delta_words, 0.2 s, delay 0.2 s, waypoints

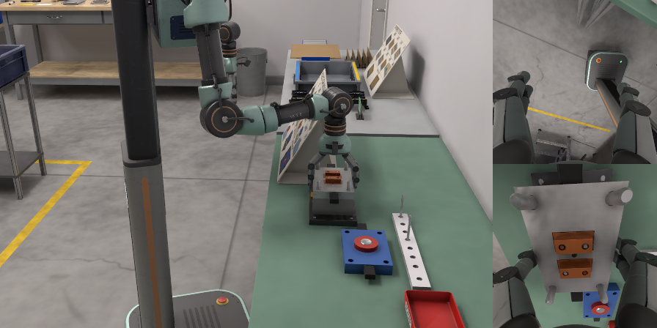R 233 700 1456, 1 100 0, 100 -1 -9, 103, tips 0 -61 146, 12 59 147, -12 59 147. L -72 629 2080, 0 100 0, 24 0 -97, 126, tips 0 75 145, 12 -74 147, -12 -74 147. Base. Camera 783, -1 40 91, 100 2 0

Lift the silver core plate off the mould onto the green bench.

R up 20 near 1 tipaway 0 close 15t500540498i500467499m500467499 L right 0 tipaway 0 B500500500
